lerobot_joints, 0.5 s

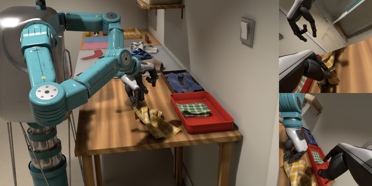R joints 11 68 -5 134 62 -48 12, 447 -245 192, 28 19 -94, 77 53 34, 17, tips 15 25 124, 16 69 126, 6 44 74. L joints 95 3 -115 102 30 -42 78, 414 -147 77, 10 -15 -98, -56 81 -18, 0, tips 14 -37 125, 17 -51 125, 7 -45 63. Torso joints 294. Base. Camera 193 -1321 603, 18 91 -37, 98 -21 -3
{"right_j1.pos": 11.2, "right_j2.pos": 68.0, "right_j3.pos": -5.0, "right_j4.pos": 134.4, "right_j5.pos": 62.3, "right_j6.pos": -48.0, "right_j7.pos": 12.2, "right_grip.pos": 17, "right_thumb_x.pos": 15.1, "right_thumb_y.pos": 24.6, "right_thumb_z.pos": 124.2, "right_index_x.pos": 15.5, "right_index_y.pos": 68.9, "right_index_z.pos": 125.6, "right_middle_x.pos": 6.5, "right_middle_y.pos": 43.7, "right_middle_z.pos": 74.0, "left_j1.pos": 95.0, "left_j2.pos": 2.7, "left_j3.pos": -114.7, "left_j4.pos": 101.8, "left_j5.pos": 30.0, "left_j6.pos": -42.4, "left_j7.pos": 78.4, "left_grip.pos": 0, "left_thumb_x.pos": 14.4, "left_thumb_y.pos": -37.2, "left_thumb_z.pos": 125.5, "left_index_x.pos": 16.6, "left_index_y.pos": -50.7, "left_index_z.pos": 125.4, "left_middle_x.pos": 6.5, "left_middle_y.pos": -44.7, "left_middle_z.pos": 62.7, "t1.pos": 293.8, "forward.pos": 0.0, "left.pos": 0.0, "turn_left.pos": 0.0}

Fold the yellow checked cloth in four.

{"right_j1.pos": 11.3, "right_j2.pos": 68.0, "right_j3.pos": -5.0, "right_j4.pos": 134.5, "right_j5.pos": 62.3, "right_j6.pos": -48.1, "right_j7.pos": 12.2, "right_grip.pos": 17, "right_thumb_x.pos": 15.3, "right_thumb_y.pos": 24.4, "right_thumb_z.pos": 124.2, "right_index_x.pos": 15.4, "right_index_y.pos": 69.1, "right_index_z.pos": 125.6, "right_middle_x.pos": 6.4, "right_middle_y.pos": 43.7, "right_middle_z.pos": 73.6, "left_j1.pos": 100.6, "left_j2.pos": 6.8, "left_j3.pos": -111.2, "left_j4.pos": 108.9, "left_j5.pos": 32.0, "left_j6.pos": -48.2, "left_j7.pos": 81.5, "left_grip.pos": 0, "left_thumb_x.pos": 16.4, "left_thumb_y.pos": -54.2, "left_thumb_z.pos": 119.6, "left_index_x.pos": 18.7, "left_index_y.pos": -37.8, "left_index_z.pos": 120.4, "left_middle_x.pos": 6.5, "left_middle_y.pos": -44.8, "left_middle_z.pos": 62.6, "t1.pos": 293.5, "forward.pos": 0.1, "left.pos": 0.0, "turn_left.pos": 0.0}
